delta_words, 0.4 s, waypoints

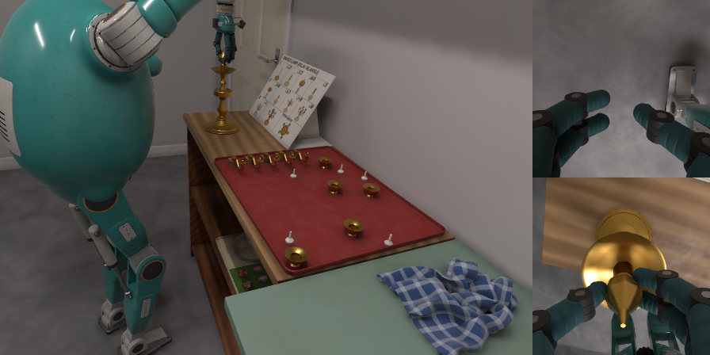R -139 222 1308, -1 100 1, 63 2 -78, 22, tips 0 -20 145, 12 18 146, -12 20 147. L -602 887 1285, 1 100 1, 70 0 -71, 20, tips 0 19 146, 12 -18 147, -12 -18 147. Base. Camera 1314, 4 48 88, 100 -8 0

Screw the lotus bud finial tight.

R left 1 up 1 cw 5 close 1t500499500i500502500m500501500 L right 0 open 1t500500500i500500500m500500500 B500500500
